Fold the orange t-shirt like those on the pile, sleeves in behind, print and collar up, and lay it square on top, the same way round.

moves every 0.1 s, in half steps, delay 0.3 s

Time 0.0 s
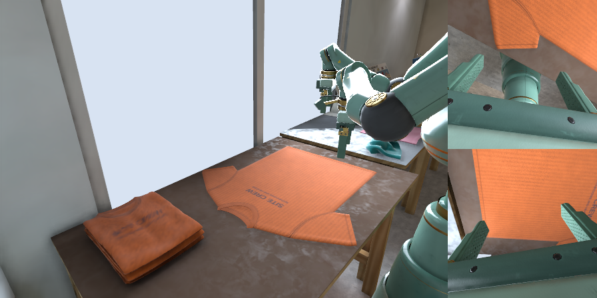C523 R603578538500600499452499413110e645550486 L588586448500600500548500587110e575538377

hold
R501492506503508502500 L492486497502500504500
R502480511508518506500 L481466492504498508500
R501472516511526508500e501502498 L475452490505496511500
R500470517513528509500e496498495 L473450490505496511500
R500470517513528509500e500498497 L473450490505498511500
R502470518511528508500 L470450491506498512500
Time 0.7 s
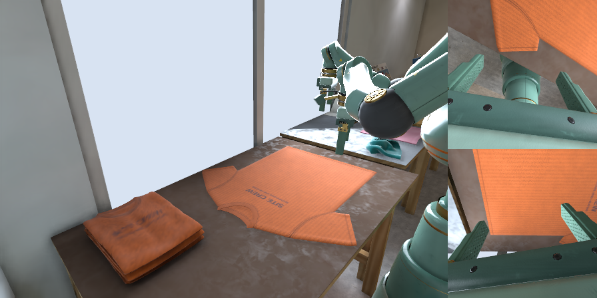C523 R603575539497600503444501417110e646550486 L586581447496600502548500588110e573536376

R503470520511528508500 L473450490506498512500
R502470518513528509500 L473450490505498511500
R502472518513528509500 L473450490505496511500
R502472518511528508500 L471450489505496511500e488474486
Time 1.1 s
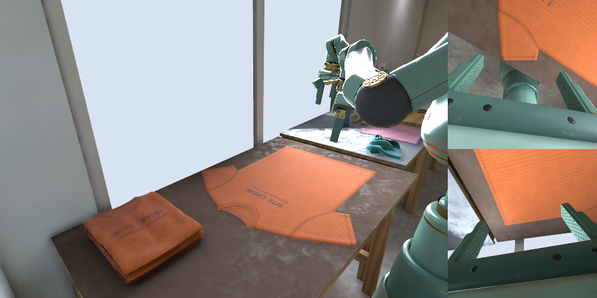C523 R603569544493599514427504432110e646550486 L579570445487599506546500589110e569529373

R503470517511528508500 L473450490506498512500
R504468518513528509500 L471450489506498512500
R504470518513526509500 L473450490505496511500
R503470520513526509500 L473450490505496511500
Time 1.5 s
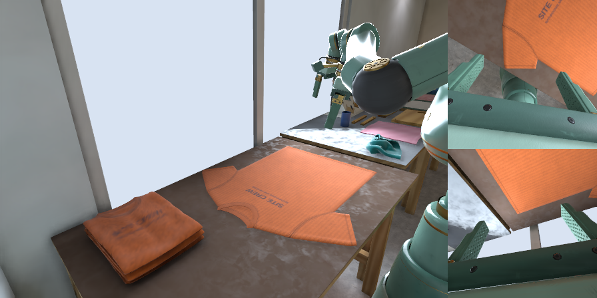C523 R603562548490596525414504449110e647551488 L573560443479597510544500590110e566522370

R502470518511528508500 L473450490505498511500
R504470518511528508500e488492499 L471450489506498512500
R503478512510520507500e487494491 L479462492504498508500
R502490504e495496494
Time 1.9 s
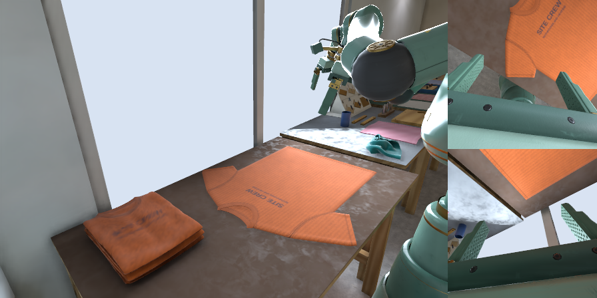C523 R604556552490593536405502469110e648551491 L567549441471595513542500591110e563515367

hold
L502500501
hold
hold
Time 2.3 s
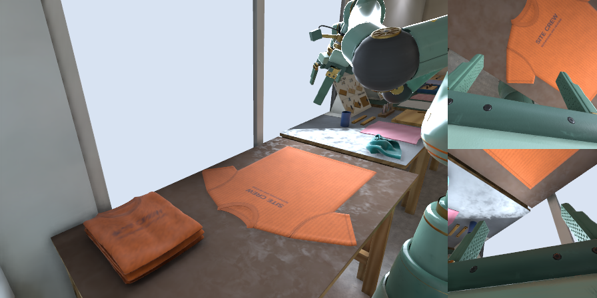C523 R604552554491591542402500480110e646549490 L563542439466593515541500591110e562510364

hold
R501498498500502500500
hold
hold
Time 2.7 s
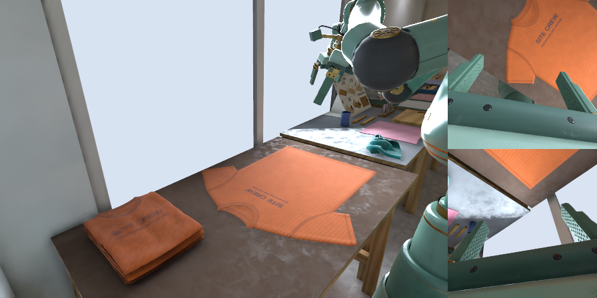C523 R605552554491591542402500480110e646549490 L563543439466593515541500591110e562510364

hold
B500501495
B501502481
B502504464
B502507450
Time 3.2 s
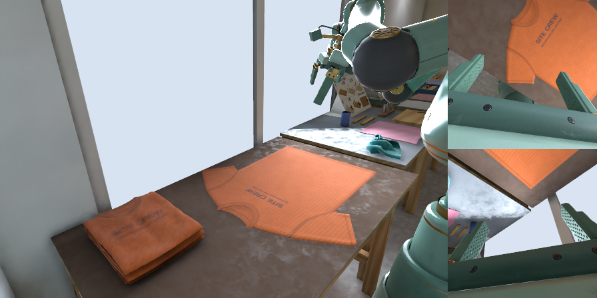C523 R605552554492591542402500481110e646549490 L563543440466593515541500591110e562510364

B502508441
B502508437
B502507441
B502506450
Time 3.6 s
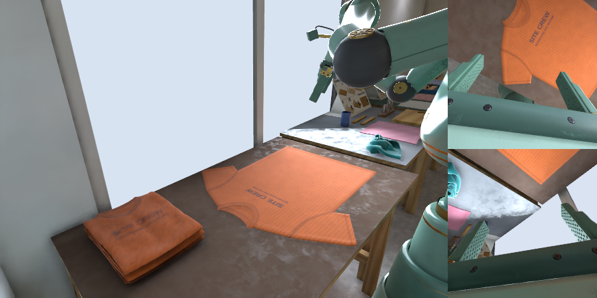C523 R616552559496591542400500491110e651549491 L564543449468593519550500587110e555510374

B502505465
B501503483
L500498497502500501500
hold
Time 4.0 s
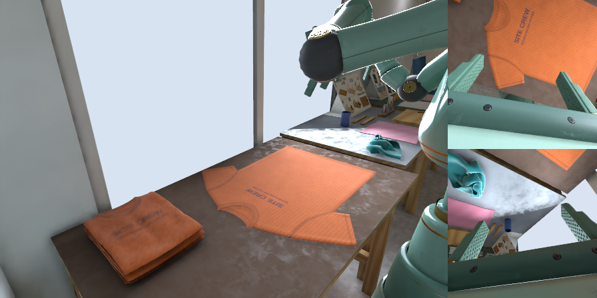C523 R638552564503591542400500508110e661549491 L568543465472593524564500577110e546510393

hold
hold
hold
hold
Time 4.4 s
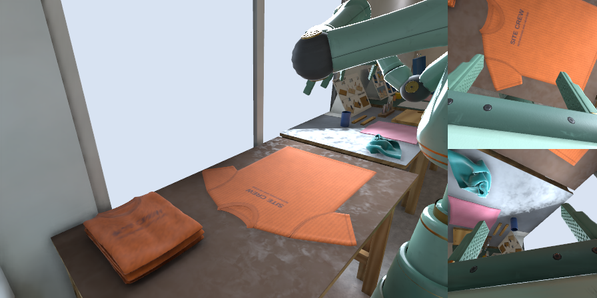C523 R642552564505591542401500511110e662549491 L568542467472593525566500575110e544510396

hold
hold
L500500500
L500500500
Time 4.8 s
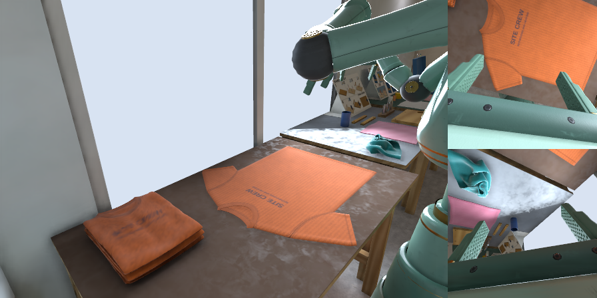C523 R642552564505591542401500511110e662549491 L568542467472593525566500575110e545510396

R502500501501500498500
R506498502503496495500
R509498504507492487500
R514496508510486480500
R519494514511482471500
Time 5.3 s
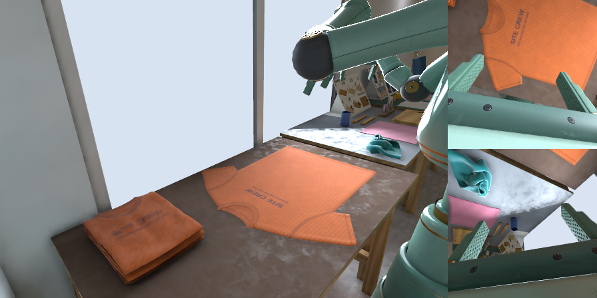C523 R642552564505590542401500511110e662549491 L568543467472593525566500575110e545510396

R523492516514476463500e529514511
R524492517517472456500e541520512
R524488517520468448500e543522509
R523486516522462439500e549522508
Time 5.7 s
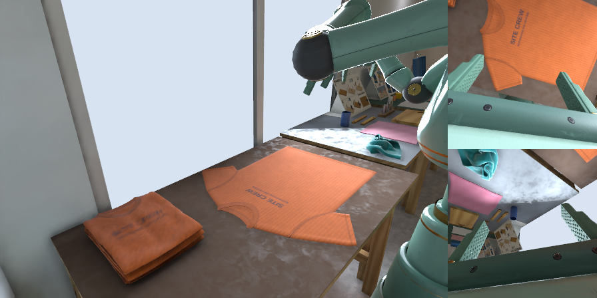C523 R646551567515585551402518500110e665551491 L568542467472593525566500575110e545510396

R517484514521458429500e556522508
R509482511520456421500e560522509
R498482506521452412500e566520511
R486478499526448403500e575518512
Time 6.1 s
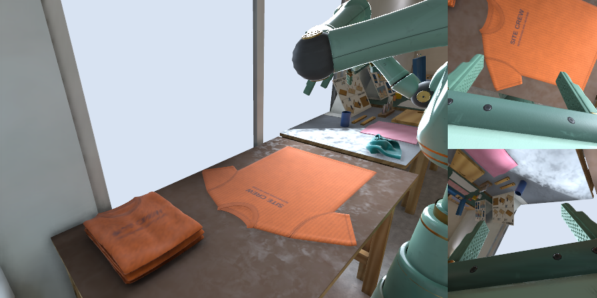C523 R650549571532565569421558481110e674555494 L568542467472593525566500575110e545510396

R473468493531448392500e580512516
R453452483544448381500e581504524
R429428471558450374500e580492536
R411408453573456375500e573480550
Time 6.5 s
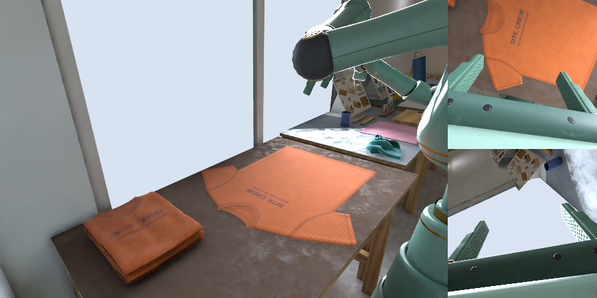C523 R649544572534526590487597477110e688560496 L568543467472593525566500575110e545510396

R399398432588464381500
R392406410599472389500
R393428391607478395500
R402464383612484398500
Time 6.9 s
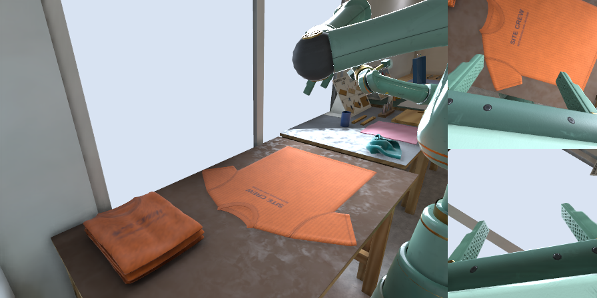C523 R632528564495463593571564529110e705558503 L568543467472593525566500575110e545510396

R413508388614492402500
R427552406613498408500
R443586432609502413500
R456606461604506417500
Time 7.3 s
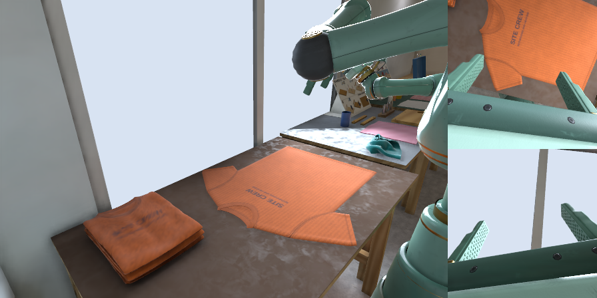C523 R610516540439433543577461550110e715549516 L568542467472593525566500575110e545510396

R469616488598506422500
R481620509591504428500e505468523
R491618523583500432500e500474520
R502612528577494434500
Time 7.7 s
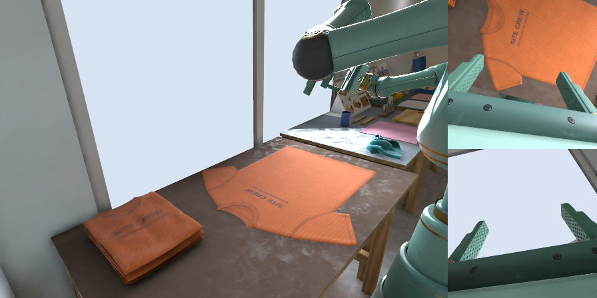C523 R599533528407463506537407498110e721539524 L568543467472593525566500575110e545510396

R513606529571488435500e493488510
R525600530567482437500e493492507
R537594527560476440500e491492506
R547584527556470442500e491492506
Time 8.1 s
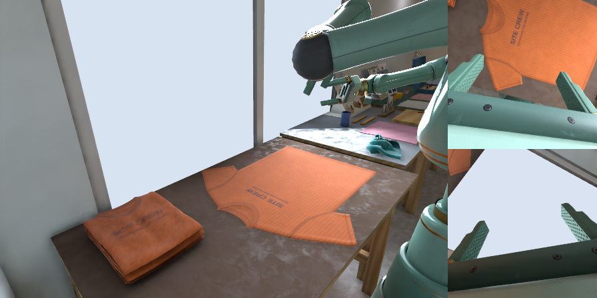C523 R597563532402520498486426434110e721534528 L568542467472593525566500575110e545510396

R556574525551464443500e490494507
R560566523544460445500e490494507
R564554521539458449500e488494506
R566544521535458451500e489494505
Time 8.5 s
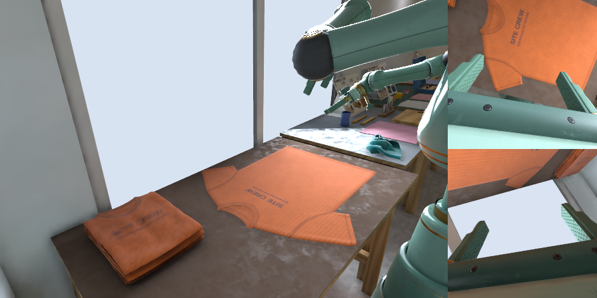C523 R606583538420561499480472406110e720532529 L568542467472593525566500575110e545510396

R568536519528458454500e489494505
R566526518523456458500e491494506
R562518517518456461500e491496506
R559512518514460463500e489496505
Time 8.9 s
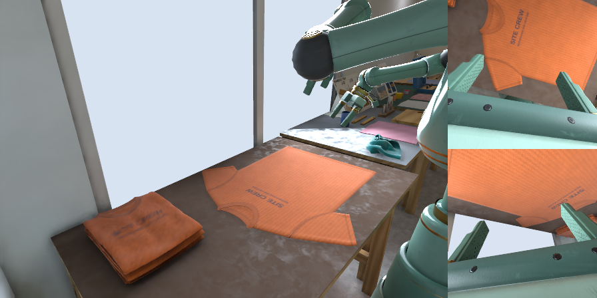C523 R620594543449586499508504400110e718531531 L568542467472593525566500575110e545510396

R554508517512464467500e490496503
R549504513508466471500e492496504
R543500511506468475500e493496503
R536498511505472479500e493498503
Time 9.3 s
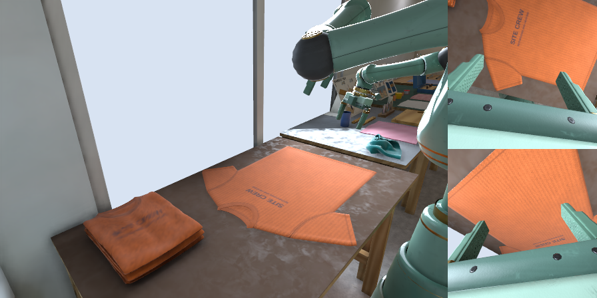C523 R633598547475597499541509409110e717530532 L568542467472593525566500575110e545510396

R530498509503478482500e494498501
R525498506503482485500e496498502
R518496506503486490500e496498502
R514498505500490493500
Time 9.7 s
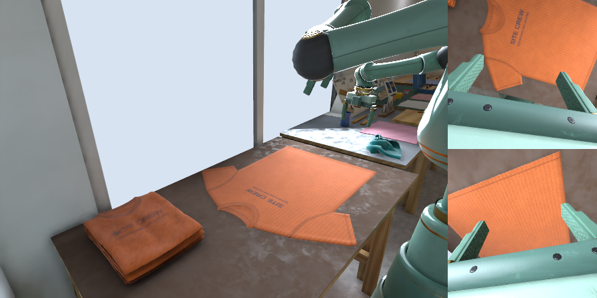C523 R642598549492600499562504422110e716529532 L568543467472593525566500575110e545510396

R506498502501496496500
hold
R500498500500500500500
hold
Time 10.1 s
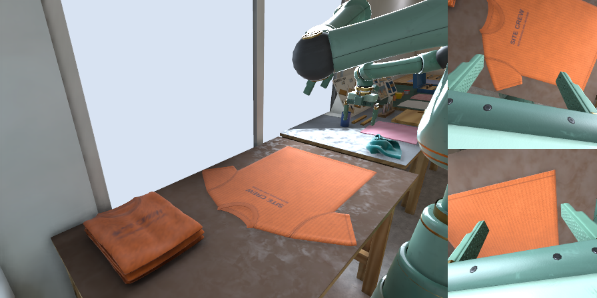C523 R646598551500600500570500428110e715529532 L568542467472593525566500575110e545510396

hold
R501500498500500500497 L492516494497514500497
L482532487493528500494
R500500497500500500497 L478538482490532500500
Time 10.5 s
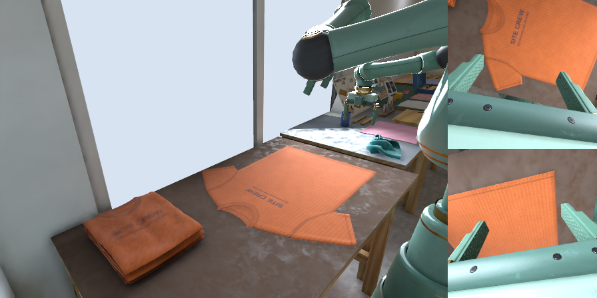C523 R646598551500600500570500428110e715529533 L568542467472593525566500575110e545510396

R498498499500500500494 L479538485492532501497
L481538486493534500500
R502500501500500500497 L481538486493534500497
L481538486492532501500e513530472
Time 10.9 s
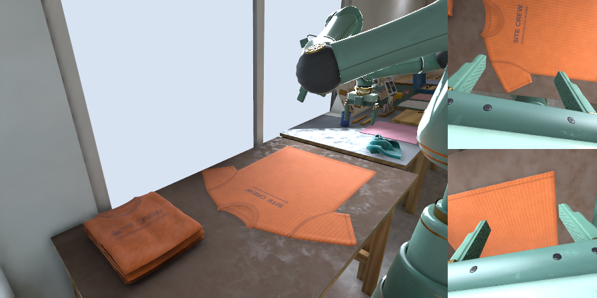C523 R646598550500600500570500428101e715529533 L565549465477594525579503561101e546516390

R501500498500500500497 L479540485492532501497e513528472
L480540483490532500500e511522474
R500498500500500500497 L480538483490532500497
L479536485492532501500
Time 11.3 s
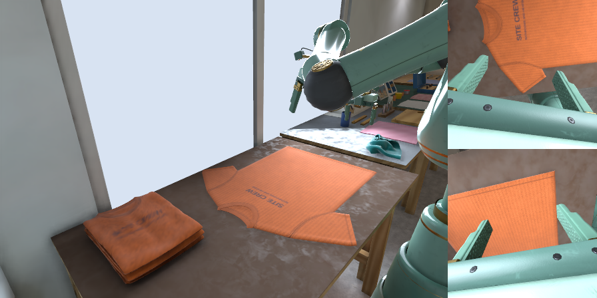C523 R646598551500600500570500428095e715529533 L560558462483596524592506539095e548523383

R500500500500500500497 L479538485493534500497
L479538485493534500500
R501500498500500500497 L480538483492532501497
L479536485492532501500
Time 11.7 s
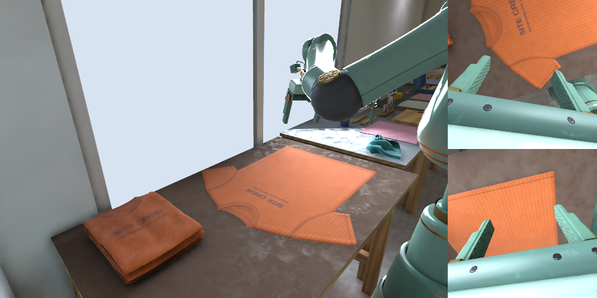C523 R646598551500600500570500428089e715529533 L556566459489597521599508514089e550527378

R500498500500500500497 L479538485492532501497
R500498500 L479538485492532501500
R500500500500500500497 L480538483490532500497
L478536482490534500500
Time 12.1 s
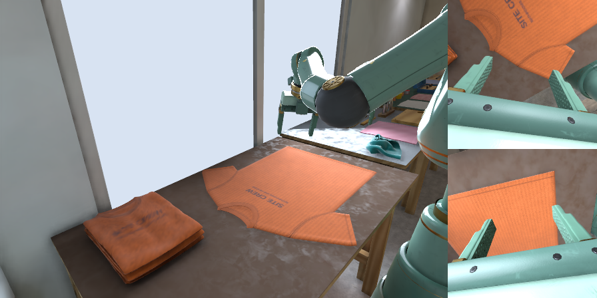C523 R646598551500600500570500428083e715529532 L551575455494598517599508489083e552529375

L477538484493534500497
L479538485493532500500
R501498498500500500494 L480538483492532501500
L478536482492532501500
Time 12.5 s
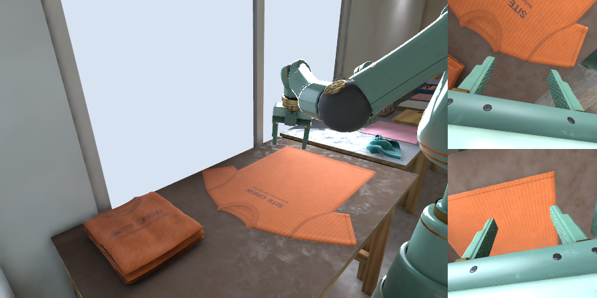C523 R646598551500600500570500428080e715529532 L546583452498599511593506463077e553531374

L477536484492532501494
L477538484492532501500
L479536485492530501500
L488520489494520501500
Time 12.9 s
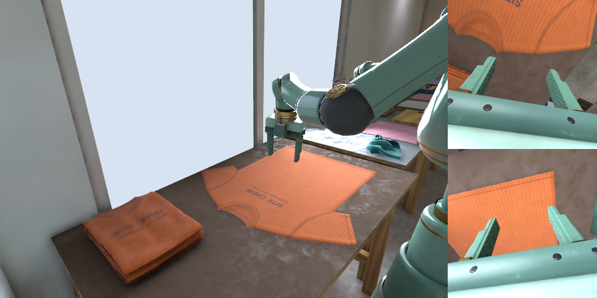C523 R646598551500600500570500428074e715529532 L541592448500600505581503442071e554533374

R500500500500500500497
hold
L500500500
L500500500
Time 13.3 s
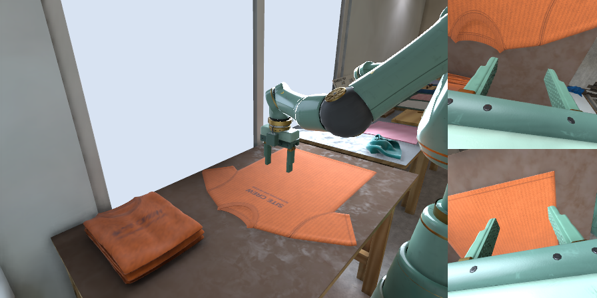C523 R646598551500600500570500428074e715529532 L538598446500600500569500428071e555534376

hold
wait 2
R501506498e502508501 L500506500e502510501
R500516500e502518501 L500518500e499518502
R500528500e500530503 L500530500e496526499
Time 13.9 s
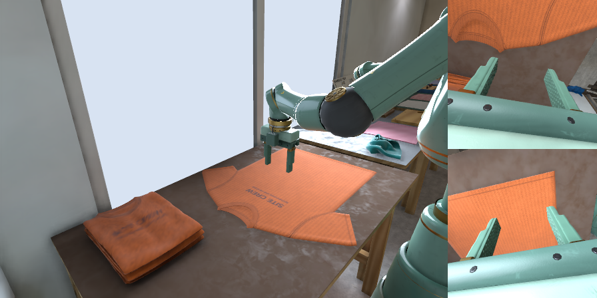C523 R646598551500600500570500428071e715529533 L538598446500600500569500428071e555534376

R500538500e500538503 L500538500e493532500
R501550498e500544500 L501548498e496538499
R502552501e500544500 L500548500e497538500
R500544500e499542502 L500544500e496538502
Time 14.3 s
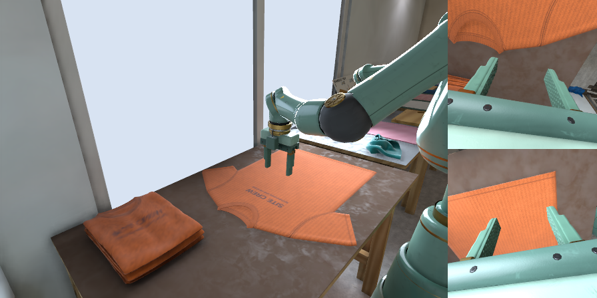C523 R646602551500600500570500428071e715532533 L538602446500600500569500428071e554538376

R500540500e500540503 L500540500e494538501
R500538500e500540503 L500540500e496538499
R501540498e500540503 L501540498e496538499
R501538498e502538504 L501538498e496536499
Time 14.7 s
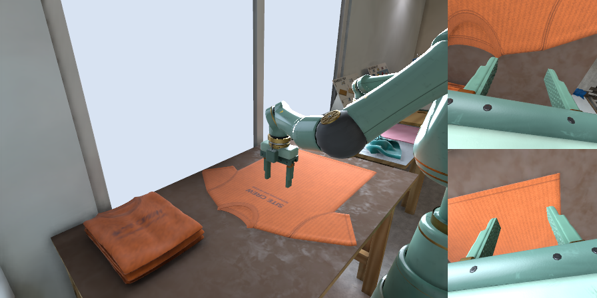C523 R646613551500600500570500428071e715542533 L538612446500600500569500428071e554546376

R500538500e500538503 L500538500e494536501
R500540500e500538503 L500540500e494536501
R501538498e501538506 L500536500e493536500
R501540498e501540506 L500540500e493538500
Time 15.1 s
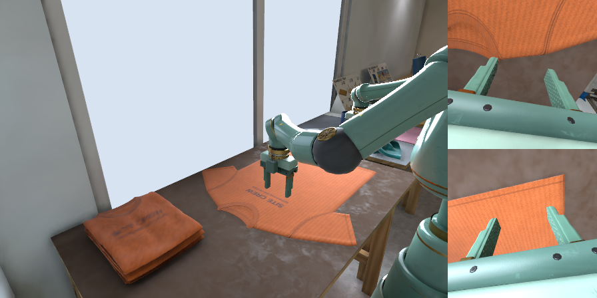C523 R646621550500600500570500428071e715551534 L538620446500600500569500428071e553554376

R500542500e499542504 L501542498e494540501
R500540500e499542504 L501540498e496538499
R500538500e501538506 L500538500e493536500
R501534498e503536507 L500534500e491534499
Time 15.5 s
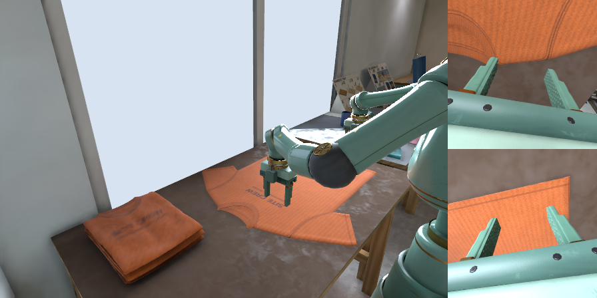C523 R646630550500600500570500428071e715559534 L538630446500600500569500428071e551562376

R500524500e504534508 L500524500e490530497
R502512501e503520507 L500512500e491518499
Le496504499
hold
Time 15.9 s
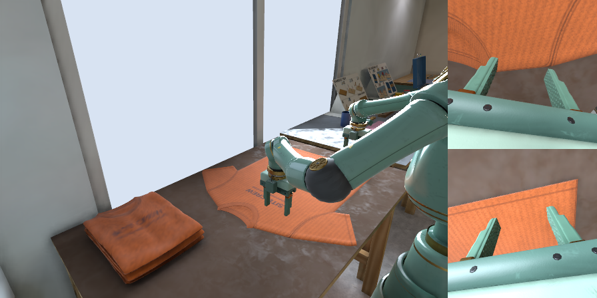C523 R646639550500600500570500428071e715568536 L538639446500600500569500428071e550571376

hold
hold
hold
R500520497 L500520497
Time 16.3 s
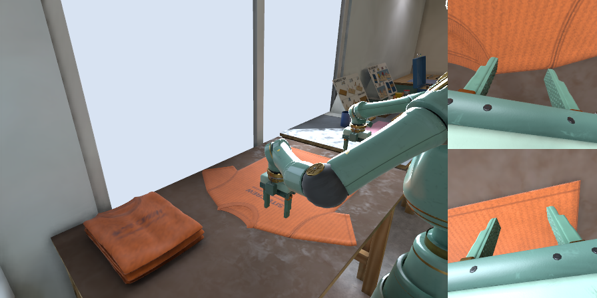C523 R646640551500600500570500428071e716570537 L538640446500600500569500428071e548572375

R501540496 L498540496
R502548497 L497548498
R501544498 L497544500500498500500
R501532498 L498532499
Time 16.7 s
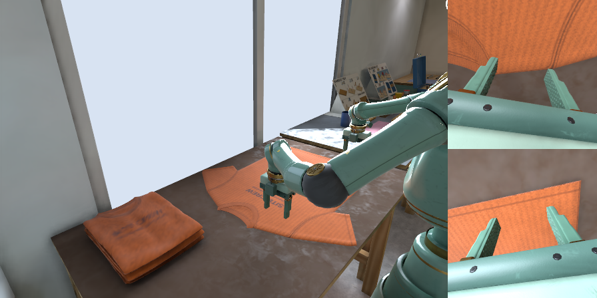C523 R646642551500600500570500428071e716571536 L538642446500600500569500428071e549573376

R501520498 L501522498
R501514498 L501514498
R500512500 L500512500
R500508500 L500508500
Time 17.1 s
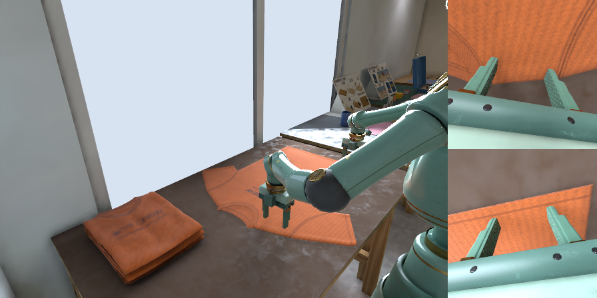C523 R646651550500600499570499428071e714575534 L537651446500600499570499428071e551577377

R500502500
hold
hold
R500504500 L500504500
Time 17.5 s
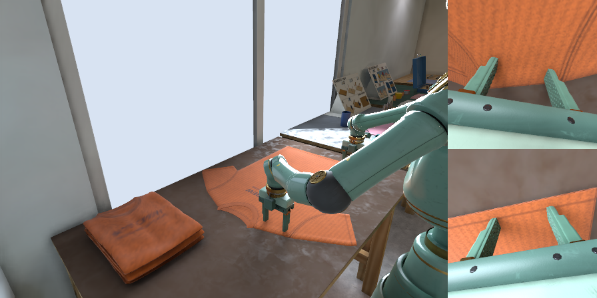C523 R646654550500600500570500428071e713576533 L537654445500600500570500428071e552578378

R500508500 L500508500
L501506498
R501502498
hold
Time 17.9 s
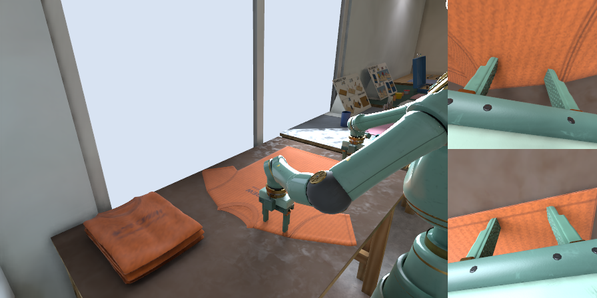C523 R646655550500600500570500428071e713576533 L537655445500600500570500428071e552578378

hold
R501504498 L500504500
R500508500 L500506500
hold
hold
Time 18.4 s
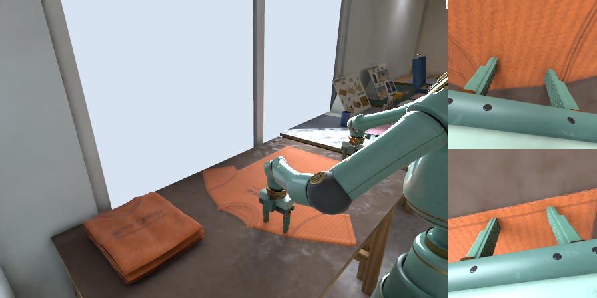C523 R646655550500600500570500428071e713577533 L537655445500600500570500428071e552579378

R501508498500502500494 L500504500500500500494
hold
R501508498500500500500
hold
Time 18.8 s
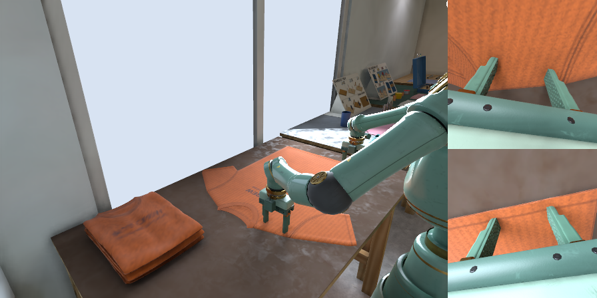C523 R646655550500600500570500428069e713577533 L537655445500600500570500428071e552579378

R501508498500500500494 L500504500500500500494
hold
R500508500500500500494 L500504500500500500495
hold
R503508500500500500494 L500504500500500500494
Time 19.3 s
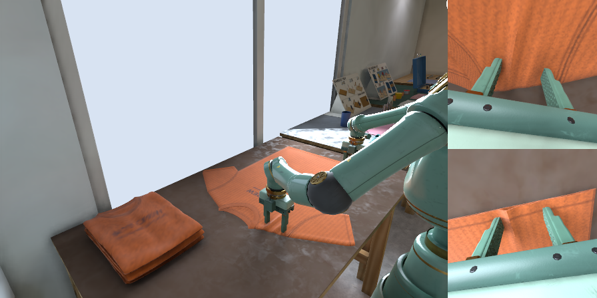C523 R646655550500600500569500428060e713577533 L537655445500600500570500428060e552579378

hold
R503508500500500500494 L501504498500500500494
hold
hold
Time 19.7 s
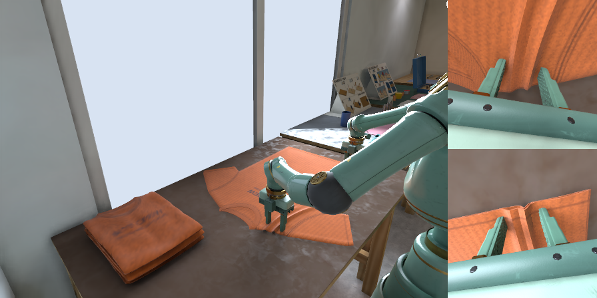C523 R646655550500600500569500428049e713577533 L537655445500600500570500428050e552579378

R502508501500500500494 L498504499500500500494
hold
hold
hold
